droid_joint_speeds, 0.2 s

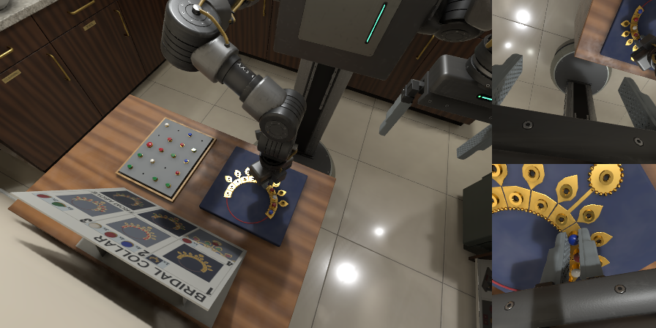R joints 95 5 -113 94 -67 4 123, 495 -50 40, 0 0 -100, -83 56 0, 12. L joints 142 18 -122 97 -72 46 163, 501 180 383, 0 0 -100, 0 -100 0, 110. Torso joints 688. Base. Camera 826 -6 679, -49 -17 -85, -37 93 3

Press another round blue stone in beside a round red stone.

[0.00, 0.00, 0.00, -0.02, 0.00, 0.01, -0.01, 0.76, -0.01, -0.01, 0.00, -0.01, 0.00, 0.00, -0.01, 0.00, 0.000, 0.000, 0.000, 0.00]
